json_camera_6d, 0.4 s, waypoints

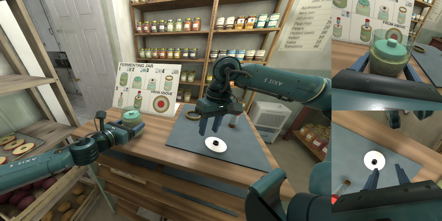R 153 70 395, -1 87 49, -95 14 -29, 46. L -146 54 497, 41 -31 86, 91 21 -36, 87. Base. Head -24 29. Camera 344, 0 -87 -49
{"right": {"position": [0.153, 0.070, 0.395], "rotation": [0.319, 0.466, -0.825, -0.948, 0.144, -0.285], "gripper": 0.046}, "left": {"position": [-0.146, 0.054, 0.497], "rotation": [0.068, -0.929, -0.365, 0.908, 0.209, -0.363], "gripper": 0.087}, "base": [0.000, 0.000, 0.000], "head": [-0.425, 0.510]}

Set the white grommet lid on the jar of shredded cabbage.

{"right": {"position": [0.199, 0.080, 0.410], "rotation": [0.311, 0.465, -0.829, -0.950, 0.147, -0.274], "gripper": 0.046}, "left": {"position": [-0.145, 0.053, 0.497], "rotation": [0.074, -0.927, -0.367, 0.909, 0.214, -0.357], "gripper": 0.077}, "base": [0.000, 0.000, 0.000], "head": [-0.423, 0.510]}
